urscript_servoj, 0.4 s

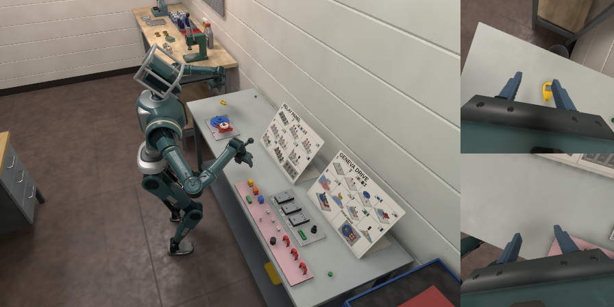R joints 47 60 -42 114 -103 81 -4, 466 -239 104, 29 31 -91, 74 -67 0, 66. L joints 64 83 -66 97 -111 103 125, 364 560 101, -17 35 -92, 91 40 -1, 60. Torso joints 392. Base. Camera 245 -1463 1270, 8 74 -66, 99 -12 -1
servoj([0.8204, 1.0412, -0.7292, 1.9916, -1.8048, 1.4170, -0.0759]) # right
rq_move(103) # right
servoj([1.1179, 1.4569, -1.1477, 1.6911, -1.9371, 1.7919, 2.1774]) # left
rq_move(115) # left
set_torso([0.392])
set_base([0.000, 0.000, 0.0000])

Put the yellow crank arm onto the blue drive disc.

servoj([1.1180, 1.4594, -1.1473, 1.6957, -1.9368, 1.7912, 2.1795]) # left
set_base([0.006, 0.027, -0.0870])
